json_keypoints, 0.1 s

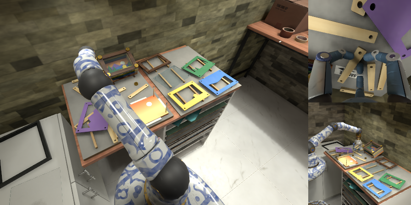R 671 -41 23, 1 0 -100, 31 95 1, 24, tips 0 -23 133, 15 10 132, -15 10 132. Base. Camera 0 103 663, 50 -40 -77, -63 -78 0
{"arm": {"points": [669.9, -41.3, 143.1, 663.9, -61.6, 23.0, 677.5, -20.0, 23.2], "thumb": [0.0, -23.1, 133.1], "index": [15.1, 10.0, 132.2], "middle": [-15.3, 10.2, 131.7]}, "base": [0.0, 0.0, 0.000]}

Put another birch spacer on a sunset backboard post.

{"arm": {"points": [670.1, -41.2, 149.9, 666.5, -54.2, 29.8, 675.4, -27.2, 30.0], "thumb": [0.0, -19.8, 131.5], "index": [14.1, 8.2, 130.9], "middle": [-14.5, 8.2, 130.8]}}
